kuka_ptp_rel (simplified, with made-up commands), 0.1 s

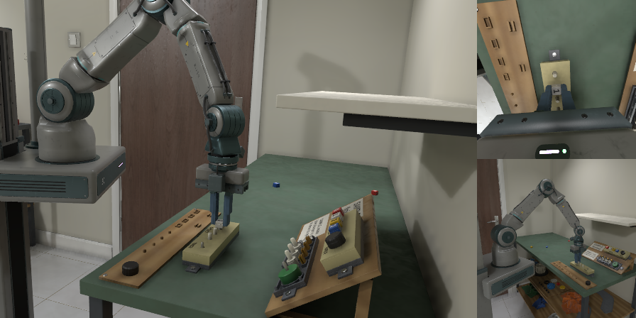R joints 13 42 -22 108 27 34 -121, 483 -247 852, 1 0 -100, 93 -37 1, 18. Torso joints 536. Base. Camera 451 -1056 1164, 8 98 -20, 100 -7 6

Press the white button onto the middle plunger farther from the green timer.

PTP_REL {A1 0.18, A2 0.37, A3 0.24, A4 -0.07, A5 0.13, A6 -0.32, A7 -0.10}
GRIP(8.3)
